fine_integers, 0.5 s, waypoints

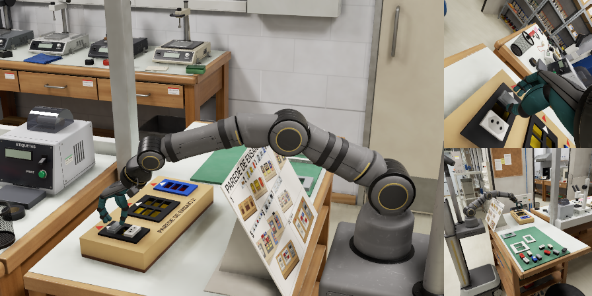R 687 144 87, 0 0 -100, 100 -7 0, 30, tips 12 21 104, 18 64 106, 4 62 106. Base. Camera 27 1261 793, 30 -88 -38, -95 -32 0
68652,14446,8746,22967,21410,-22,2959,1208,2095,10441,1794,6401,10571,368,6227,10610,0,0,0

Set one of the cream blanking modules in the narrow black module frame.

68639,14442,10183,22965,21407,-24,3627,1255,1514,10423,1794,6441,10550,368,6430,10515,5,-1,0
